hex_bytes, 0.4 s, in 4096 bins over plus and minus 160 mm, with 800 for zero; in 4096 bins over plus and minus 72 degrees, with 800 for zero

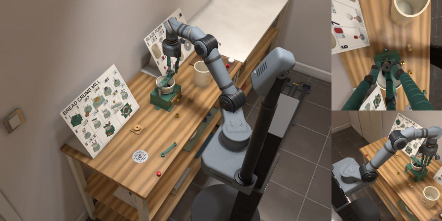R 34 1247 1445, 1 100 0, 100 -1 0, 36. Base. Camera 1423, 0 74 67, 100 0 0

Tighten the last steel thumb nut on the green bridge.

7FB7FF7FF8007FE7FAE36800800800
